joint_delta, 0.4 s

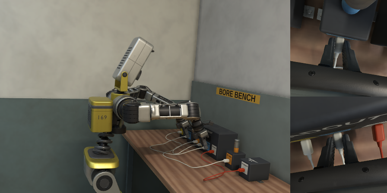R joints 93 6 -110 69 -104 62 -111, 590 -5 54, 42 0 -91, 1 -100 0, 17. L joints 97 42 -115 85 -102 53 -130, 591 243 55, 42 0 -91, 0 -100 0, 16. Torso joints 413. Base. Camera -291 -1436 560, 31 94 -13, 95 -31 6

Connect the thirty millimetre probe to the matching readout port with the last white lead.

R501503501506502501502519 L504503496506500500503520 B500500500
